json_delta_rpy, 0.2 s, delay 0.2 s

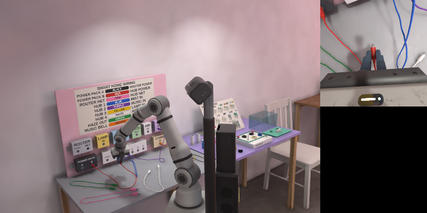R 551 -224 872, 25 -33 -91, -79 -61 1, 11. Base. Camera -231 1455 1691, 27 -93 -25, -96 -26 -6

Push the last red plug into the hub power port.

{"arm": {"position": {"x": 35.3, "y": -29.2, "z": -16.8}, "rotation": {"roll": -0.2, "pitch": -0.1, "yaw": 4.6}, "grip": 0.00}}
